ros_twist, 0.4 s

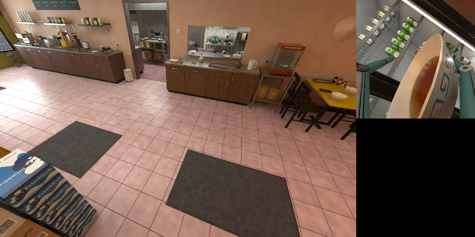R 691 -83 165, 98 -19 -6, -6 1 -100, 140, tips 0 -76 199, 66 38 200, -66 38 200. Base. Head -143 38. Camera -42 -58 982, -63 -47 -61, -60 80 0

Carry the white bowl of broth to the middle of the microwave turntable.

twist: {linear: {x: 0.000, y: 0.000, z: 0.000}, angular: {x: 0.00, y: 0.00, z: 0.00}}
gripper: {position: 0.124}
thumb: {thumb_x: 0.000, thumb_y: 0.000, thumb_z: 0.000}
index: {index_x: 0.000, index_y: 0.000, index_z: 0.000}
middle: {middle_x: 0.000, middle_y: 0.000, middle_z: 0.000}
cmd_vel: {linear: {x: -0.018, y: 0.000}, angular: {z: 0.003}}
head: {pan: 0.00, tilt: 0.00}
